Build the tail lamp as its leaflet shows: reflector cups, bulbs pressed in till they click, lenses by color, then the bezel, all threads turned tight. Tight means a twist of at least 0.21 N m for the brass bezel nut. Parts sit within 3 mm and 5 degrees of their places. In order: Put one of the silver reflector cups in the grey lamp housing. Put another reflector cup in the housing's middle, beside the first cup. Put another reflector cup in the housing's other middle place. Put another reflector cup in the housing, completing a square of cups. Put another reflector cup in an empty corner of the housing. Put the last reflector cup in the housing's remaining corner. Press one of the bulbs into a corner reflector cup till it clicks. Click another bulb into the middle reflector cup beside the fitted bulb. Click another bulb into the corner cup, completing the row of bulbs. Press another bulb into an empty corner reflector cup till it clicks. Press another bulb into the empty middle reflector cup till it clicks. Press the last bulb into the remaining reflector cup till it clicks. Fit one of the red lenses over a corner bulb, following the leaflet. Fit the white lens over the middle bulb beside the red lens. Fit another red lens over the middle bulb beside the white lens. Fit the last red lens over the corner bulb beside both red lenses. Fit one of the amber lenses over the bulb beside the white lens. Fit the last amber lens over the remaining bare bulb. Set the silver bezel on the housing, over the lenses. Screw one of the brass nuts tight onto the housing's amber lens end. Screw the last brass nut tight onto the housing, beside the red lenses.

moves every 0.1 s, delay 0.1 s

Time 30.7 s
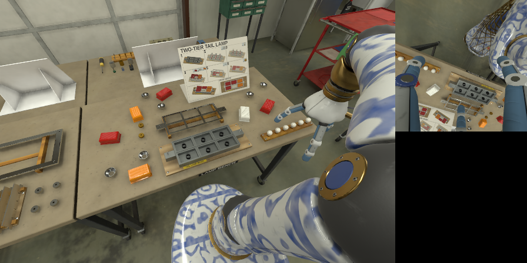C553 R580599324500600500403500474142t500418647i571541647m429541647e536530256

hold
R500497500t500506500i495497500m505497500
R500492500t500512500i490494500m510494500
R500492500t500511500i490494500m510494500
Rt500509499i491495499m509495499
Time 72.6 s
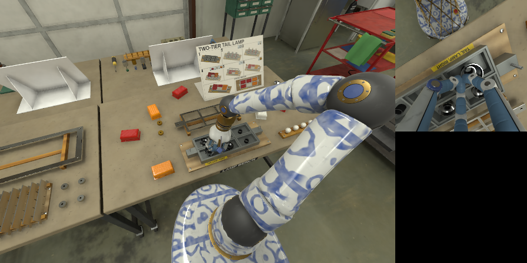C553 R521661350487599495423493563000t500495645i508505647m496502645e571549304

Rt500502499i495497497m502501499
R500505500t500499500i500501500m500501500
Ri501501500m499502500
Rt500499500i501501501m498502501
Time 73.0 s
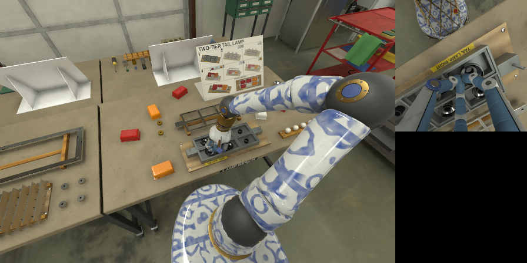C553 R521661350486599495423493563000t500493646i510505646m495501645e571549305

Rt500498499i501502500m498502500
Rt500495499i503503500m496503500
Rt500494500i503503500m495504501
Rt500494501i503503500
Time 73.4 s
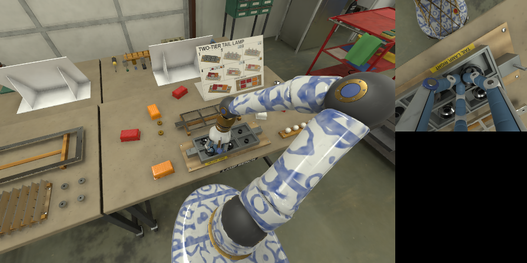C553 R521662350487599495423493563007t500489645i512506646m491504645e572549306

Rt500497501
Ri499500501
R500499500
R500498500i498499500
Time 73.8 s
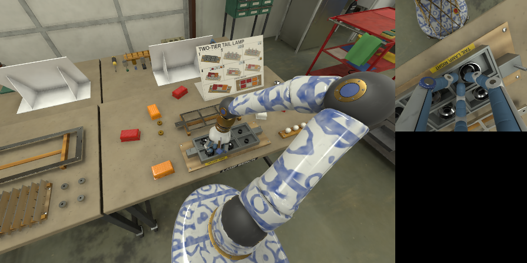C553 R521662350487599495423493563014t500485646i514508647m488507646e571549306

R500496500
R500496500
hold
hold
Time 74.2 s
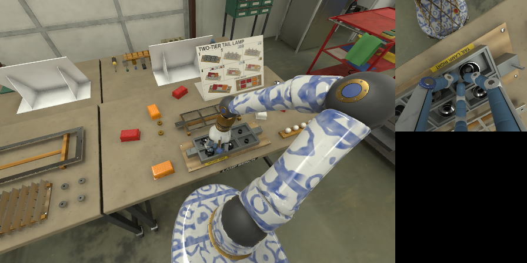C553 R520661350487599495423493563013t500485646i512508647m488507646e571549305

hold
R500484499t500499500i502500500m498501500
R500469499e501491480
R500465499e502492479
R500470501
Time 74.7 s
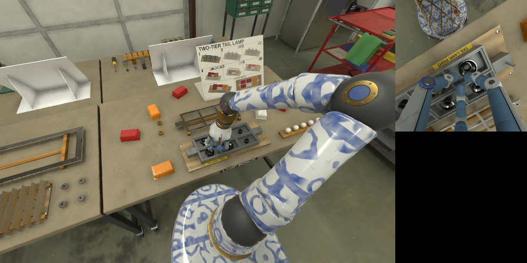C553 R521655350487599496423493563015t500484646i513507647m487507646e571547301

R500482501
R500493500
hold
hold
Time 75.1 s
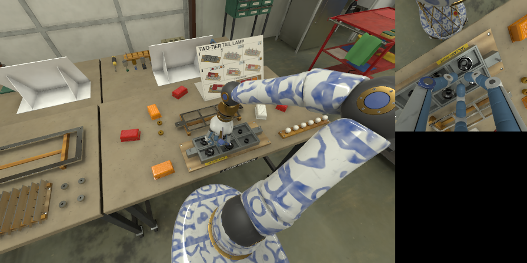C553 R521646350487599496423493563016t500484646i514508647m486508646e571545296

hold
B500497500
B501491500
R501500500 B502484500
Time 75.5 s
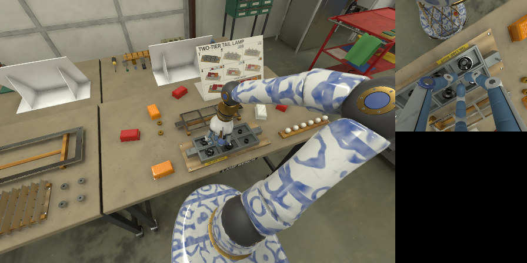C553 R521646350487599495423493563016t500484646i514508647m486508646e571545296

B502478500
B503472500
B504465500
B504459500
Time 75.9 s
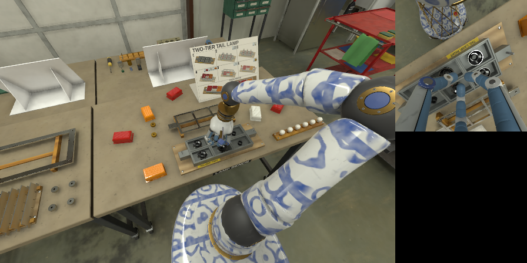C553 R521646350487599495423493563016t500484646i514508647m486508646e570545295

B504455499
B505450499
B506446500
B506443500
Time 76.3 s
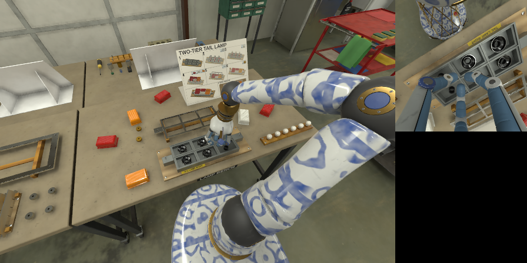C553 R521646350487599495423493563016t500484646i514508647m486508646e569545295

B506440500
B506438500
B506437500
B506437499
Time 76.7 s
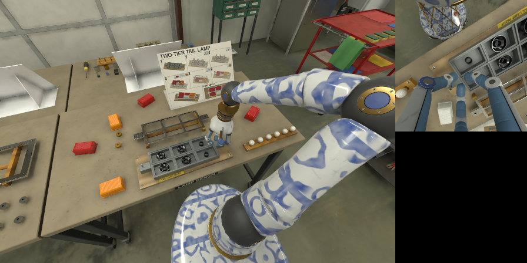C553 R521646350487599495423493563016t500484646i514508647m486508646e568545295

B506438499
B506438500
B506441500
B506443500
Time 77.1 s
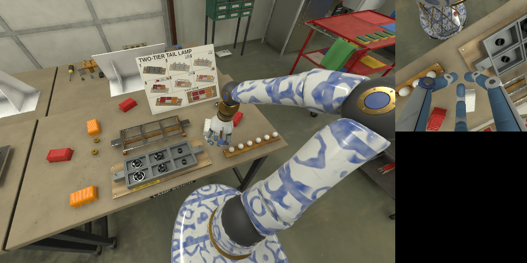C553 R520646350487599495423493563016t500484646i514508647m486508646e568545295

B506446500
B505449500
B504455499
B504460499
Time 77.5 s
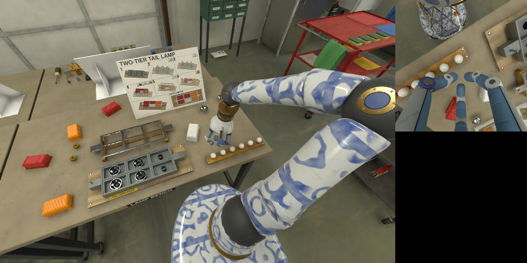C553 R520646350487599495423493563016t500484646i514508647m486508646e569545295

B504465500
B503471500
B502477500
B502484500
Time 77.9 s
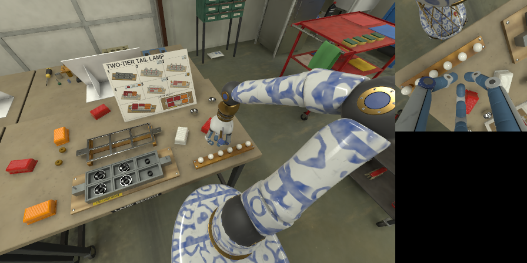C553 R521646350487599495423493563016t500484646i514508647m486508646e570545295

B501491500
hold
hold
hold
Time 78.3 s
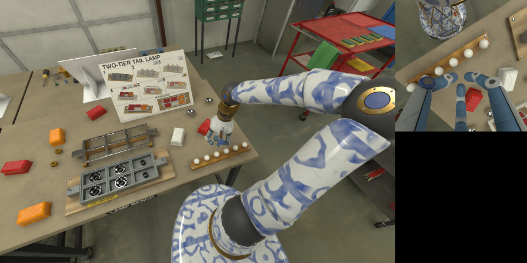C553 R520646350487599495423493563016t500484646i514508647m486508646e571545296

hold
hold
R494500517
R488500536
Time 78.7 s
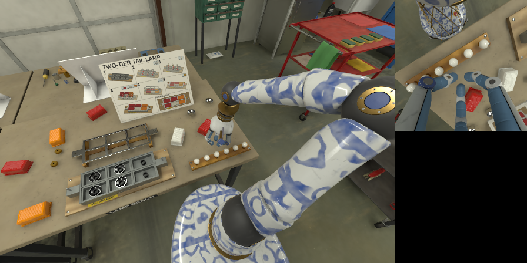C553 R520646350487599495423493563016t500484646i514508647m486508646e571545296

R482501553
R480501561e489526552
R478501566e485531554
R478502566e480532552
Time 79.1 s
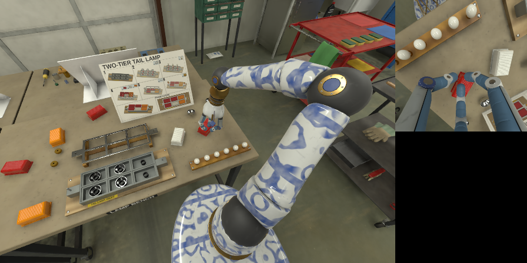C553 R513647373487599494423493563016t500484646i514508647m486508646e568552314

R477502565e474532548
R478504563e470535544
R481509558
R484514550
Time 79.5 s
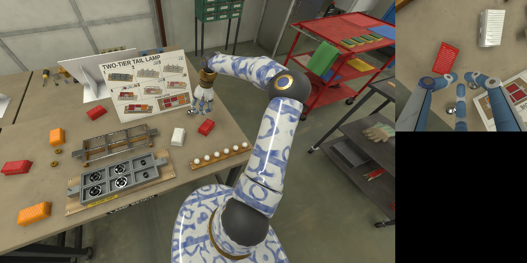C553 R504648399487599494423494563016t500484646i514508647m486508646e558567334

R488520536
R491525526
R495524517
R497519511
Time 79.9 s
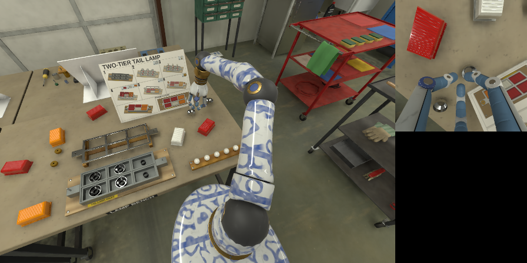C553 R500657413487599494423494563016t500484646i514508647m486508646e546580346

R498510505
hold
hold
R501500500
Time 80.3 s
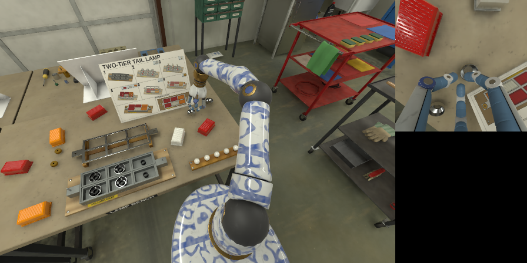C553 R499661415487599495423493563016t500484646i514508647m486508646e544584348

hold
hold
R500509505
R499517509
R498519507
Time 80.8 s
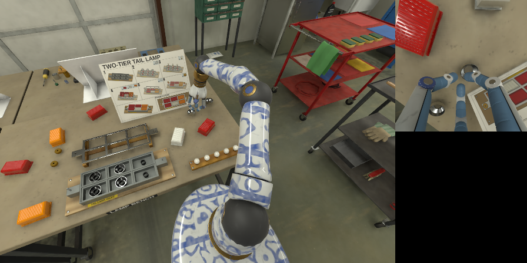C553 R499662416487599495423493563016t500484646i514508647m486508646e544585348

R498515502
R499508500
hold
hold
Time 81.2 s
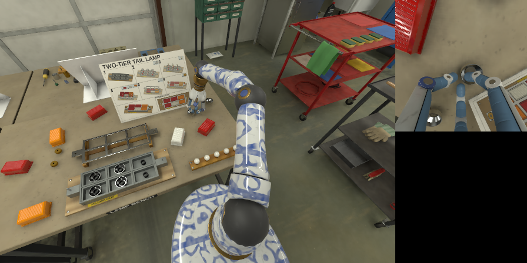C553 R499669418487599495423493563016t500484646i514508647m486508646e542589350

R500500500t500502500i497499500m502500500
Rt500504500i495498500m504498500
Rt500504500
Rt500504500i495497500m504498500
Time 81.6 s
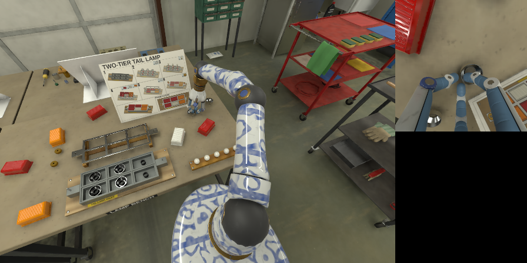C553 R499669418487599495423493563011t500487646i511506647m488507646e542589350

Rt500504500i495497500m504498500
Rt500504500i495497499m504498500
Rt500499500i499500499m504498500
Rt500503498i495497497m503498498
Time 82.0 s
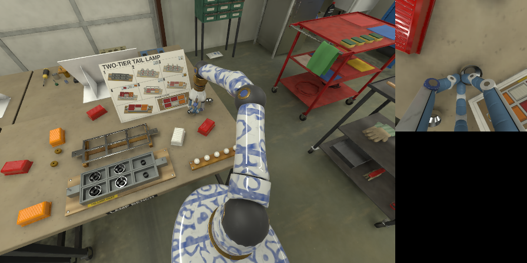C553 R499669418487599495423493563003t500490647i508505647m491505647e542589350

Rt500507496i490494494m508496495
Rt500511495i485491491m512494492
Ri485492490m512494492
hold
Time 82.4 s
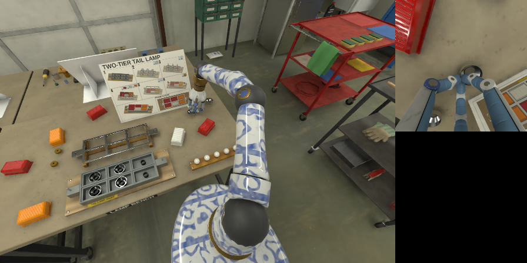C553 R499669418487599495423493563000t500492645i507504647m493503646e542589350

Rm511495493
Ri486492491
hold
R500497500
R500487500
R500474498
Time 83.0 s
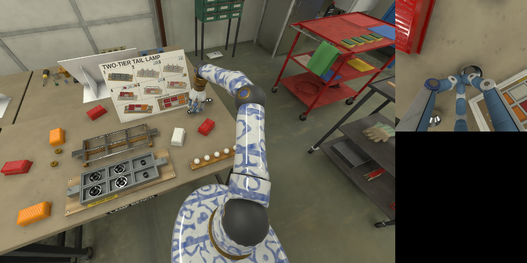C553 R499668418487599495423493563000t500492646i507504646m493503645e542589350

R496460492e503481493
R490452484
R479462467m512496493
R469477451
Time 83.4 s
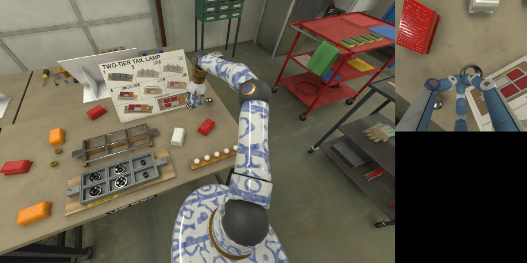C553 R497654415487599496423493563000t500492646i507504646m493503645e543581347

R463489442
R461496439e501472482
R461500439
R462500440498499501500
